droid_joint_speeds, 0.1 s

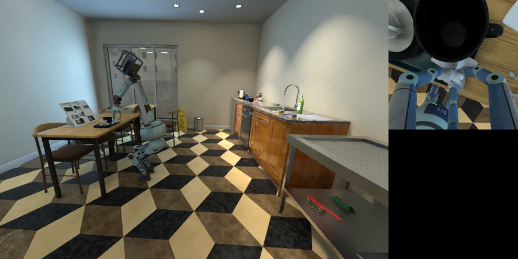R joints 6 -4 131 19 35 78, 346 8 60, 13 16 -98, -15 -97 -17, 49, tips 0 -33 146, 28 17 146, -28 16 146. Torso joints 93. Base. Camera -691 1984 493, 2 -96 -27, -100 -3 2

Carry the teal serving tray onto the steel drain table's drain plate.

[-0.01, -0.24, -0.11, -0.13, 0.32, 0.18, 0.65, 0.000, 0.000, 0.000, 0.000, 0.000, 0.000, 0.000, 0.000, 0.000, 0.000, 0.000, 0.000, 0.00]
